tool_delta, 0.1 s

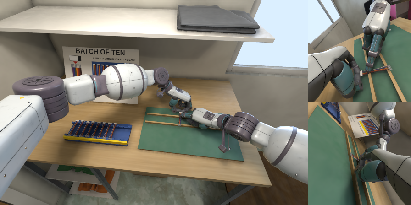R 216 613 461, 3 89 46, -78 -27 57, 0, tips 44 96 117, 41 136 150, 8 49 80. L 147 624 535, 7 99 -13, -100 6 -7, 0, tips 23 -49 132, 28 -65 135, 9 -55 80. Base. Head 0 46. Camera 631, 0 71 70, 100 0 0

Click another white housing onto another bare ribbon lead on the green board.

R507493515511498497500t500501501i504486504m500500500 L493497497500500501508t502512503i498486501m500501508 B500500500
